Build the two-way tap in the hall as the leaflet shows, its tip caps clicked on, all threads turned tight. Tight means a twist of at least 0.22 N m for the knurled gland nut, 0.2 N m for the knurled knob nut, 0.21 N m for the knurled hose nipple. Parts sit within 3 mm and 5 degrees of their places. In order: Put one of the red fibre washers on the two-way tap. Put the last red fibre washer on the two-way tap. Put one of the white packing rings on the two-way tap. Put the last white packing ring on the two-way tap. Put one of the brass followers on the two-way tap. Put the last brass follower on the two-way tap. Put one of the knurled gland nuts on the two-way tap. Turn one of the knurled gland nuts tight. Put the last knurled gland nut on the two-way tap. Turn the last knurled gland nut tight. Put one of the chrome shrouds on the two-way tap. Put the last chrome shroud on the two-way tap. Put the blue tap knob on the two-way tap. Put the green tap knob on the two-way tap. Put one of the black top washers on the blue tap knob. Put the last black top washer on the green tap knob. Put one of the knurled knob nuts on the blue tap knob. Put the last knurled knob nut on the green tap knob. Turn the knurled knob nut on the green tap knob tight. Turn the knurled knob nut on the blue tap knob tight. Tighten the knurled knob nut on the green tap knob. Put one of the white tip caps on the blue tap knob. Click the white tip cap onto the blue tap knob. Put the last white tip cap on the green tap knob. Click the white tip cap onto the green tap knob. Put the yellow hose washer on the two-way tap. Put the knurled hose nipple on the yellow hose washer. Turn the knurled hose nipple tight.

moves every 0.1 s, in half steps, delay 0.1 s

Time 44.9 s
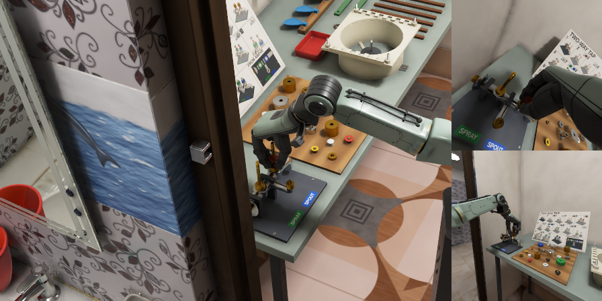C543 R497806571500600500415500553007t519543649i531567650m508571650r487548580e604769531

Rr500500498
Rt501500500i500503500m500500499
Rt500494500i501509501m500506500r499500500
Rt500490500i501512501m500509500r500500502
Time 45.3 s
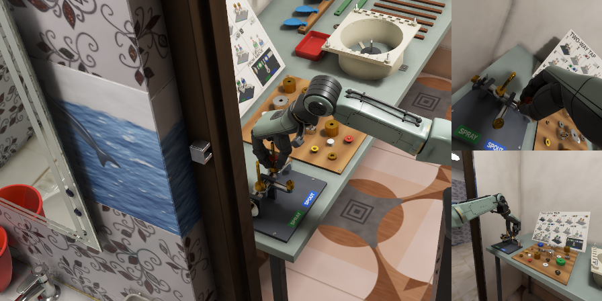C543 R497806571500600500415500553008t519542649i530568649m508571650r487548578e604769531

Rt500489500i500510500m500508500
Rt500493500
Rt500498500
hold
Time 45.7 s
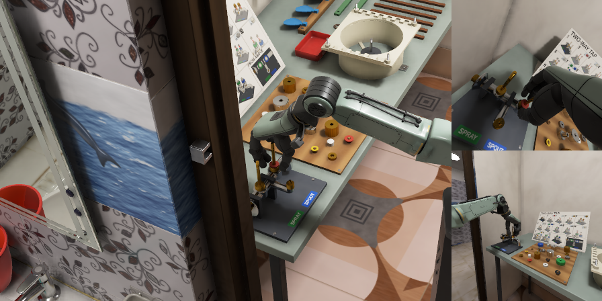C543 R497807571500600500415500553030t519531649i531580650m508580650r487548580e604769531

R500496500
R500482500
R500464500
R500442500
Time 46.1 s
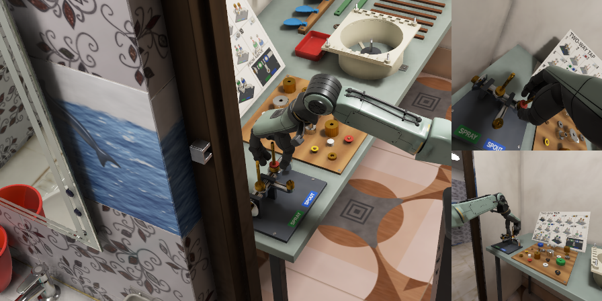C543 R497804571500600500415500553030t519532649i531580650m508580650r487548580e604769531

R501426502
R506418505500506500500
R516422511499514498500
R533452525499522498500
